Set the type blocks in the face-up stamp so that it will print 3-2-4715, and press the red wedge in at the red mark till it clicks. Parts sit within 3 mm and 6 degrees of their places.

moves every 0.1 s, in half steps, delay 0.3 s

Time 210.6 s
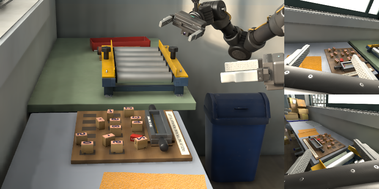C519 R530575625445513417418470549110e609605707 L546569482404517524525508596110e644588421

hold
B505500494
B518500480
R497502501 B534499461
R492506503 L489504504 B547498446
R491506505 B552497441
B548498447
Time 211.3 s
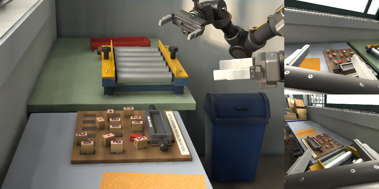C519 R527574631441513420421470554110e609605709 L536568487406517529530508595110e630588421

B535499462
L508496497 B518500481
R509494495
R504496495 L509496495
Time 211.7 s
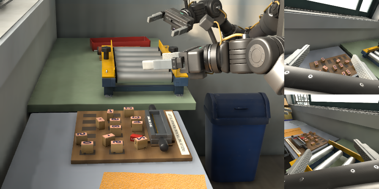C519 R516576651430513430429471565110e611605715 L503570507411518542544508589110e589588428

L504498497
hold
hold
hold
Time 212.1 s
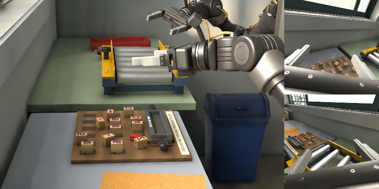C519 R517575652429513430430470565110e611605715 L503569508411517543545508589110e586588428

R503498499
hold
hold
hold
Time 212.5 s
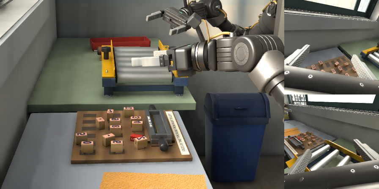C519 R517575652429513430430470565110e611605715 L503569508412517543545508589110e586588428

L499500502
L498504508498504499500
L495508515497508496500
L492512525494512495500e480486504
L491516536491518491500e471478506
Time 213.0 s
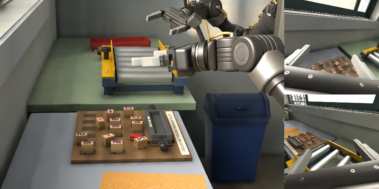C519 R517575651429513430430470565110e611605715 L502569508412517543545508589110e586589428

L490524544489522490500e471476506
L489528550487526489500e464474509
L490532553486528489500e462468510
L494534553483532485500e453460515
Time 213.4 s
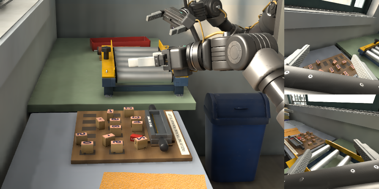C519 R517575651429513430430470565110e611605715 L501572514417523551554510584110e581586429

L497536552479534483500e450454516
L498538546479534483500e452444517
L499538538477534482500e458442513
L501536525477534482500e463436513
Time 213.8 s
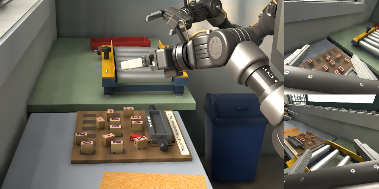C519 R517575651429513430430470565110e611606715 L499578524431536563570512570110e572579432

L504534515476532481500e461428516
L501530503476528481500e466424515
L502524492477524482500e473428514
L500518478479520483500e481430511
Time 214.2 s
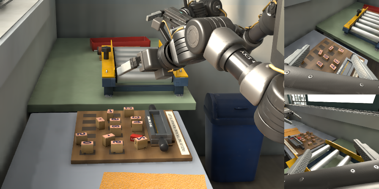C519 R517575651429513430430470565110e611605715 L499586531451553570586512550110e564566435

L500512469479516483500e484432510
L498506463480514486500e489428513
L499502462484510488500e496438509
L499496462486508489500e499442506
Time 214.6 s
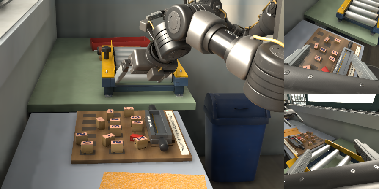C519 R517575652429513430430471565110e611605715 L499590529469568567593508535110e560553437

L499494462489504490500e501452507
L499492466491504491500e502458505
L498492472495502493500e503470504
L500494482495502496500e500480504
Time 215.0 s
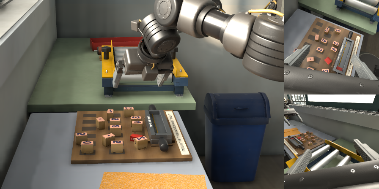C519 R517575652429513430430470565110e611605715 L499590522480577561596503527110e560541439

L500498491e501488503
hold
hold
hold
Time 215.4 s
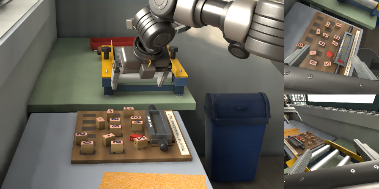C519 R517575651429513430430470565110e611605715 L498589517484580558597500526110e560537439

hold
L500514513500502500460
L500530531500504500460
L499552553498510499460
L498564568498512499460
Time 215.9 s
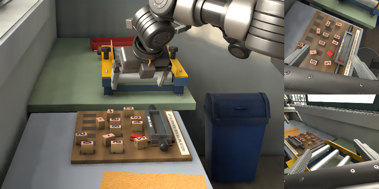C519 R517575651429513430430470565110e611605715 L498589517484580558597500526110e560537439

L499572575500514500460
L500574578500514500460
L501574576500514500473
L500570573500514500500
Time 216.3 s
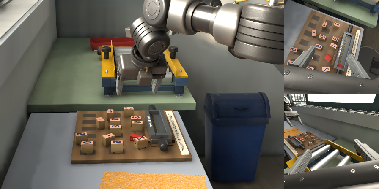C519 R517575651429513430430471565110e611605715 L498599527488580558598500520070e552542446

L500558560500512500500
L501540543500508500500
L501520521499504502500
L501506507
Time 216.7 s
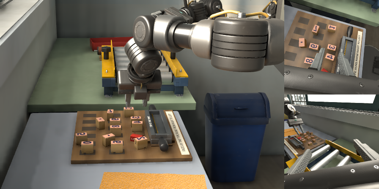C519 R517575652429513430430471565110e611605715 L498614542494580559599500510036e544549457

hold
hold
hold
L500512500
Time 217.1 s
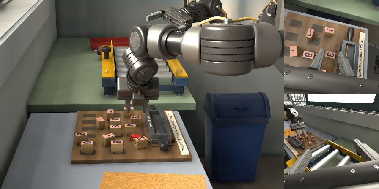C519 R517575651429513430430470565110e611605715 L498617546496581559600500507036e542550459

L500524500
L500534500
L500530500
L500522500
L500514500
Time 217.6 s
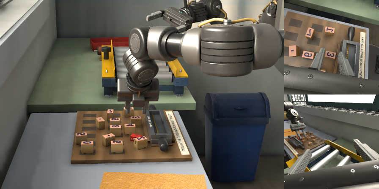C519 R517575652429513430430471565110e611605715 L498620546496581559600500507036e542552459

hold
hold
hold
L501500498500502500490
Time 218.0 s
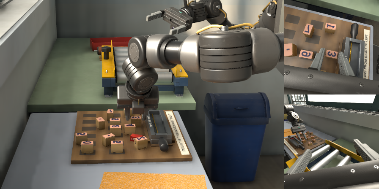C519 R517575652429513430430471565110e611605715 L498624546496581559600500507036e542554459

hold
hold
hold
L500494500500498500490
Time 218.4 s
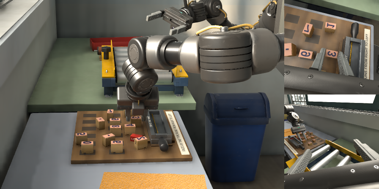C519 R517575652429513430430471565110e611605715 L498624546496581559600500506030e542554459

L500484500500498500490
L500468500500500500490
L500454500
L515444510
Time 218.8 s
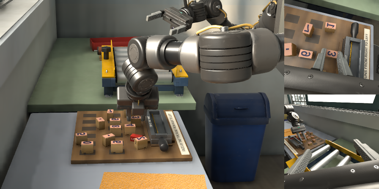C519 R517575651429513430430471565110e611605715 L498623546496581559600500507029e542554459

L540442526501498498500
L562456541e504474497
L570484548500498500500
L559502540500498500500
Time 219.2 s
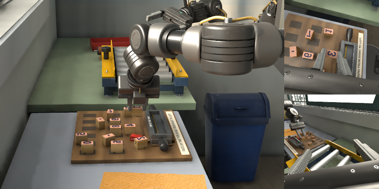C519 R517575651429513430430471565110e611605715 L501614548496581559600500507029e543549458

L534506521
hold
hold
hold
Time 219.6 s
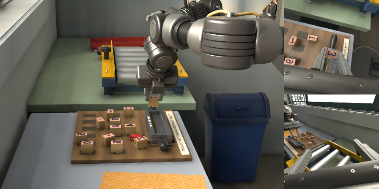C519 R517575652429513430430471565110e611605715 L512612555495581559600500509029e542548459

L498512499
L499524497
L501530498
L501526498
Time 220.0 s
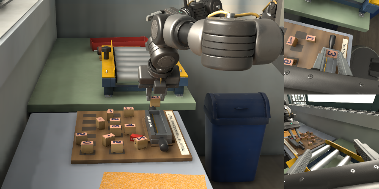C519 R517575652429513430430471565110e611605715 L512612555495581559600500509029e542548459

L500520500
L501516503
L500514504
L499512506
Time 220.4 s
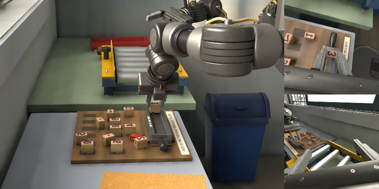C519 R517575651429513430430471565110e611605715 L512617555495581559600500509029e542551459

L499508506
L500506504
hold
hold
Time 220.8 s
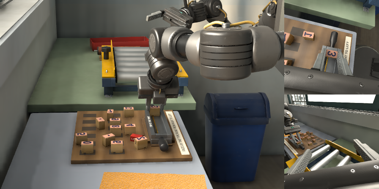C519 R517575651429513430430470565110e611605715 L512620556495581559600500509029e542553460

L500502500500502500510
hold
hold
hold
L500496500
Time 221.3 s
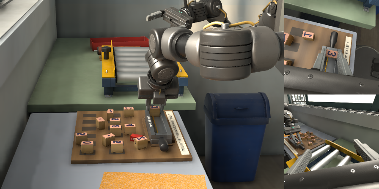C519 R517575651429513430430471565110e611605715 L512620556495581559600500508039e541553460

L500492500
L500480500
L500468500
L495466491500494500500
L489478472502484501500
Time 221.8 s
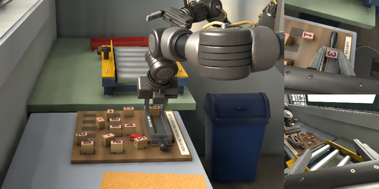C519 R517575652429513430430471565110e611605715 L512619556495581559600500508039e541552460

L475490446502470501500
L463496420503458499500
L455498405503450499500
L453500401502448501500e549502437
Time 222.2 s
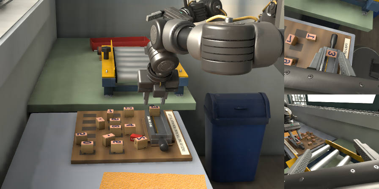C519 R517575652429513430430471565110e611605715 L510614553491580559599500515039e544550455

L458502413502452501500e542502450
L467502431502462501500e532500467
L479504456500476500500
L489500481
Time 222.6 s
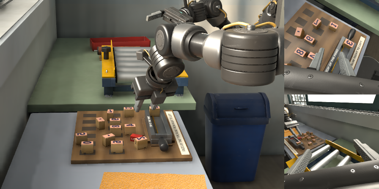C519 R517575651429513430430470565110e611605715 L502614535472579554589500546039e553551444

hold
hold
hold
L466508474
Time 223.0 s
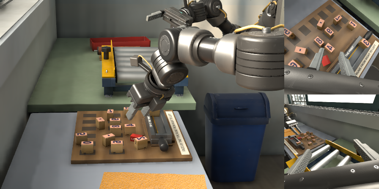C519 R517575651429513430430471565110e611605715 L498614527465579550581499558039e556551441

L430516448
L407522430502502501500
L412524435
L442524459499502502500
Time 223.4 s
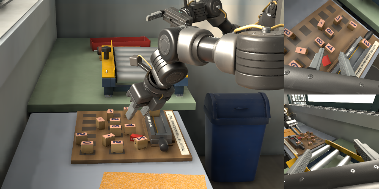C519 R517575652429513430430470565110e611605715 L494615525465579550582500558039e556552441

L475522483
L498526499
L502526501
L500522500
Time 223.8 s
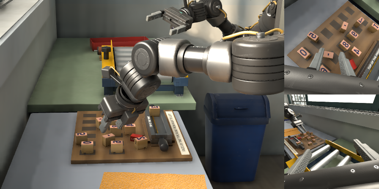C519 R517575651429513430430471565110e611605715 L480620514465579551582500557039e554554443

L498514499
L500508500
hold
hold
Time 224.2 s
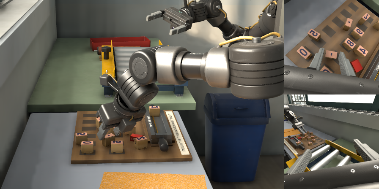C519 R517575651429513430430470565110e611605715 L480624514465579551582500557039e554556444

L500500500500500500487
hold
hold
hold
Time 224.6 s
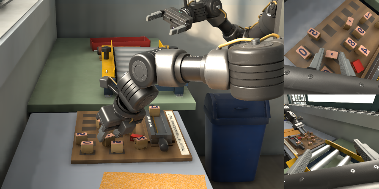C519 R517575651429513430430470565110e611605715 L480625514465579550582500557039e554557444

L501498498500500500490
L503488499500500500490
L502476501500500500490
L500460500
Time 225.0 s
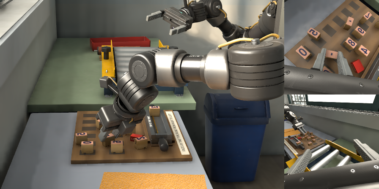C519 R517575651429513430430471565110e611605715 L480625514465579550582500557029e554557444

L503448504500502500500
L515442519500508500500
L534444539500516500500e499464502
L555462565500526500500
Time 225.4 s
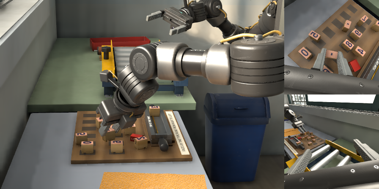C519 R517575651429513430430471565110e611605715 L480618514465579550582500557029e554553443

L573482582500534500500
L583496594501538498500
L585498595501538498500
L585502595501538498500
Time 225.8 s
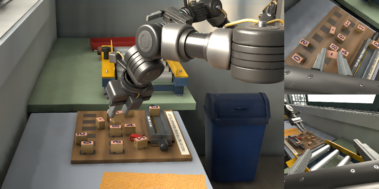C519 R517575652429513430430470565110e611605715 L489610525473579555590501543029e553549444

L582504591500538500500
L568510575500532500500
L547512554500522500500
L524510527
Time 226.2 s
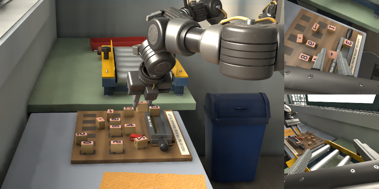C519 R517575651429513430430471565110e611605715 L506611544488579560598500519029e548549450

L509502509501504498500
hold
hold
hold
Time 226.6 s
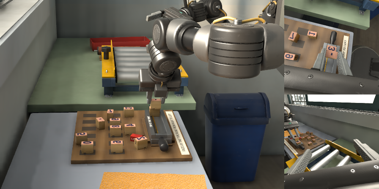C519 R517575652429513430430471565110e611605715 L512612551494579561600500509029e545550454

L499512502501500503500
L499524502e498508499
L502528501
L500524500500500500500
L500522500
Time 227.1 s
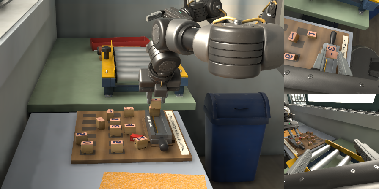C519 R517575652429513430430470565110e611605715 L512613551494579561600500509029e545551454

L498516504
L500512504
L500510504
L499510502
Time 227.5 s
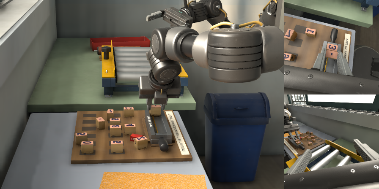C519 R517575652429513430430471565110e612605715 L512618551494579561600501509029e545553455

L499506502
hold
hold
L500502500500500500510
